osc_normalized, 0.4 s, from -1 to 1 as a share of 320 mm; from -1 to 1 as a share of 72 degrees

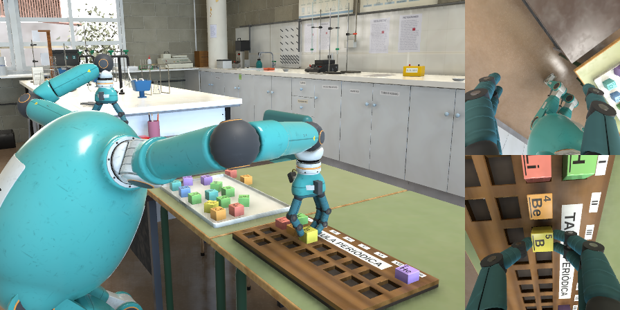R 440 -434 811, 1 0 -100, 100 -6 1, 29, tips 0 -23 146, 12 23 147, -12 23 147. L 221 462 979, -1 1 -100, 69 -72 -1, 126, tips 0 75 145, 12 -74 147, -12 -74 147. Base. Camera -267 -1229 1251, 51 83 -23, 85 -53 -2

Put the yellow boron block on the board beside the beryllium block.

[0.000, 0.000, -0.022, 0.000, 0.000, 0.000, 0.56, 0.000, -0.041, 0.011, 0.000, 0.030, 0.010, 0.000, 0.030, 0.010, 0.000, 0.000, 0.000, 0.000, 0.000, 0.000, -1.00, 0.000, 0.000, 0.000, 0.000, 0.000, 0.000, 0.000, 0.000, 0.000, 0.000, 0.000, 0.000]
